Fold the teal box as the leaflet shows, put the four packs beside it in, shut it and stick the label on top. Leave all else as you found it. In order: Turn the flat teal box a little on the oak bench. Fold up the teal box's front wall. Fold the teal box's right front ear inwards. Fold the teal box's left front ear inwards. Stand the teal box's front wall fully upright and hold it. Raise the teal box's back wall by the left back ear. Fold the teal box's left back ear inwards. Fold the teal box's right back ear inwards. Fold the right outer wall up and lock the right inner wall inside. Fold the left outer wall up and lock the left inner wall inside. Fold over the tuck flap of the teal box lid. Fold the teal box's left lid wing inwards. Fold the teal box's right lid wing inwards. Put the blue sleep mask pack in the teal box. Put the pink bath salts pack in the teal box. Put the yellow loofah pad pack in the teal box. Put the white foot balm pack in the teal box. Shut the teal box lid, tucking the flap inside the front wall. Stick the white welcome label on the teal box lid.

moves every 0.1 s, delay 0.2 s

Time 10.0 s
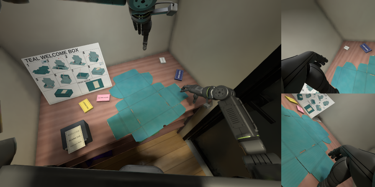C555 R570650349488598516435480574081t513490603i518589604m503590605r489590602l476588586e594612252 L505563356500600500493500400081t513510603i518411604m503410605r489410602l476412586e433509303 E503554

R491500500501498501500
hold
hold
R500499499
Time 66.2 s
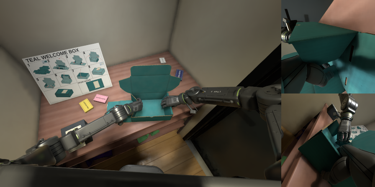C555 R543666341491597524400491497022t513527603i518562605m503562605r490561602l477558592e598573290 L494665347493560580401489499000t516462602i518450605m503456603r490460600l477455592e417616270 E503554

R502498499503498506500t501512496i499485496m500492497r500494499
R502498499503497506500t501513496i499484496m500491497
R502498499503497506500t501515495r500494499l500498499
R501498499503497505500t501515495i500485496m501493498r500494499l500498499
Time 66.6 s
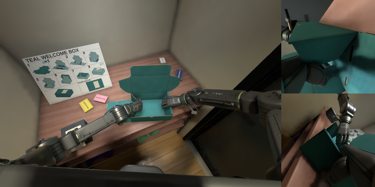C555 R543666341484595526401485494020t513528603i518561605m503560605r490559602l477558592e599577287 L494664347493560580401489499000t516462602i518450605m503456603r490460600l477455592e417616270 E503554

R500498499502498504500t501516494i500485496m501493498
Rt501517494m500493498r501494498
Rt501519493i499486495r501494498
Rt502521492i499485495m500493498
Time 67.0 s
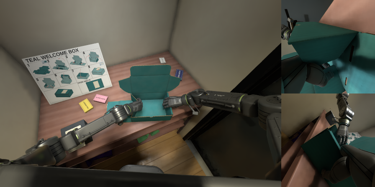C555 R543666341478593529402480490013t513530602i518556605m504556605r489555602l477556591e600579285 L494664347493560580401489499000t516462602i518450605m503456603r490460600l477455592e417616269 E503554

Rt502522490i500484494m500493497l500499500
Rt502523489i500484494m501493497r500495498
Rt502524489r500495498
Rt502524488
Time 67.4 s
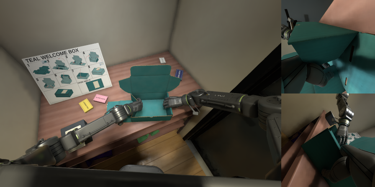C555 R544666341478593529403480490010t514531603i517553605m503554605r490553602l477555591e600579285 L494665347493560580401489499000t516462602i518450605m503456603r490460600l477455592e417616269 E503554

Rt502527487i499486494m500494498r500496499l500499500
R498498500t502528486i499485494
R498498500501499502500t503528485r500496499
R498498500501499503500t503530483i499485493m500494497r500496499l500499500
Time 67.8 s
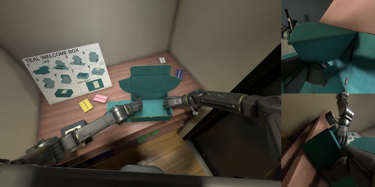C555 R544666341478593529403480491006t514532603i518550604m504551604r490551601l477554591e600579285 L494665347493560580401489499000t516462602i518450605m503456603r490460600l477455592e417616269 E503554

R498498500501499504500t503531482i499484492r500495499
R498498500500499504500t503532481m500494497
R498498499500498505500t503533480r501495498l501499500
R499499499t503535479r501494498
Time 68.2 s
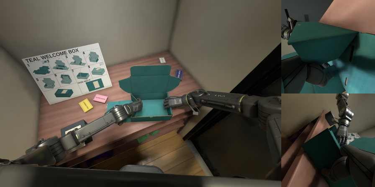C555 R544666341477593529403479490004t514532603i519548604m504549604r490550601l477553591e600580285 L493665347493560580401489499000t516462602i518450605m503456603r490460600l477455592e417616270 E503554

R499498499500498504500t503536477i493485492
Rt503537476i493484492m500494498l500499500
Rt504538475i493483491m500494497
hold
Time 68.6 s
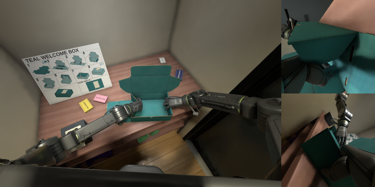C555 R543666341475592530403477490004t515531604i524547604m504548603r490548601l477552591e600581284 L494665347492560580401489499000t516462602i518450605m503456603r490460600l477455592e417616269 E503554

hold
R498500499504501498500t503532482i498486493m500496498
R497501498508503494500t501528486i497488495m500497499
R497502497511504490500t501524489i496490496m500498499r500495498
